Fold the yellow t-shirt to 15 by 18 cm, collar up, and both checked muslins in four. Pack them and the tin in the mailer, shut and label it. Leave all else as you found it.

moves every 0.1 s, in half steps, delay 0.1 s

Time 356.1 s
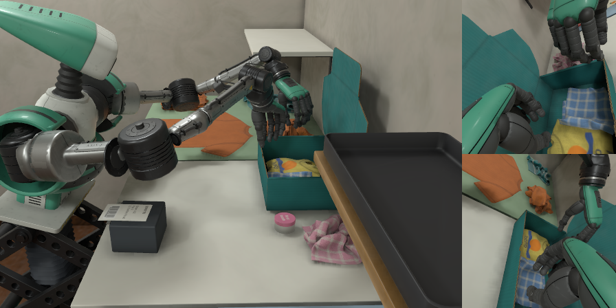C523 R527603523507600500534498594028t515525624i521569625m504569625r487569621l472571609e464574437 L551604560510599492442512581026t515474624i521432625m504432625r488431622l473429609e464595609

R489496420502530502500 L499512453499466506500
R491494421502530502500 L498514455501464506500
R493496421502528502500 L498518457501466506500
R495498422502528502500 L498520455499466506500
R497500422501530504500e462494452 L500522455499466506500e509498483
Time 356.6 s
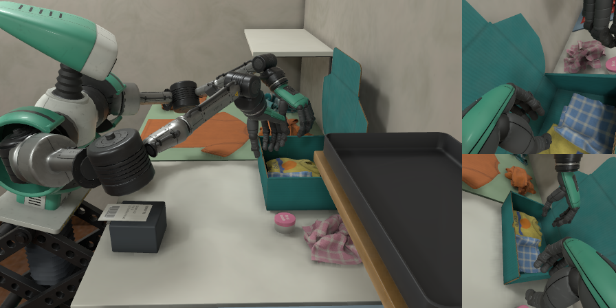C523 R525602504506600500555497583036t515522624i521572625m504572625r487573621l472574609e455573420 L551607550507600495422509563029t515475624i521431625m504431625r488430622l473428609e465597607

R499500422499530504500 L500522457501466504500
R500498425500530502500 L500524457501468504500
R502500425500532502500 L498528457501468504500
R505500423499534504500 L500532455501470504500
R505500423499534504500 L500536455502470502500
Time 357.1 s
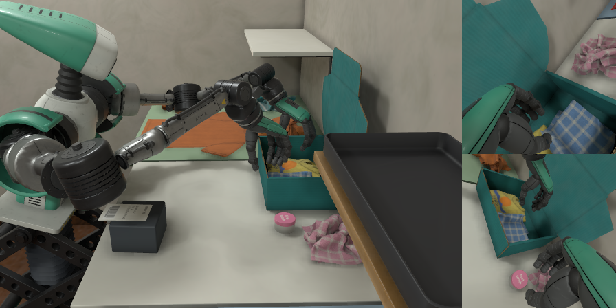C523 R524602482503600500578497563036t515522624i521572625m504572625r487573621l472574609e446573409 L551614537503600497406504534029t515475624i521431625m504431625r488430622l473428609e468597601

R505502423500534502500 L500542457504470503500
R504504425500534502500e468496476 L500548459503472505500
R504504427502534502500 L501552464501474504500
R505502430502534502500 L500558469502476502500
R509506434500532502500 L498564477502480500500
